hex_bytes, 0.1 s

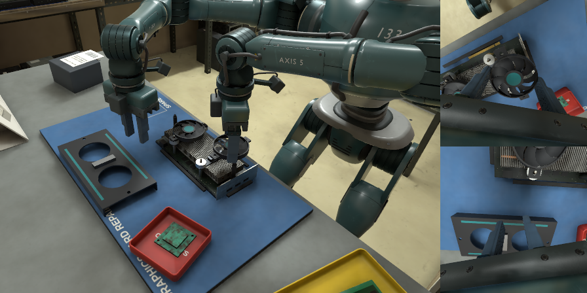R -164 447 589, 2 100 1, 84 -1 -55, 33. L 44 432 546, 2 100 0, 4 0 -100, 76. Base. Camera 544, 3 63 78, 100 -5 0

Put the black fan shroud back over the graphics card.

7237968337F67F98CCB417A47B282880080080066D800800800
